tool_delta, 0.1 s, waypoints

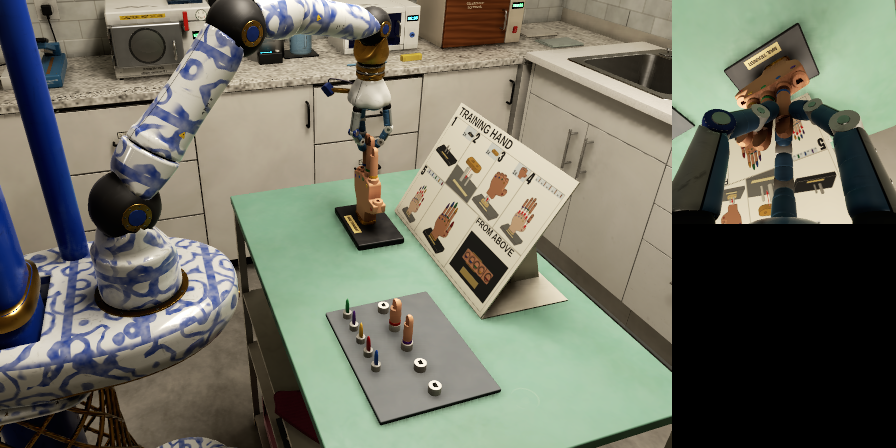R 72 512 1197, -1 100 2, 67 -1 75, 12, tips 0 -14 146, 12 7 147, -12 7 146. Base. Camera 715, 0 52 86, 100 -1 0

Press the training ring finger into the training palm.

R500500504500500500488t500521488i475484481m524487484 B500500501
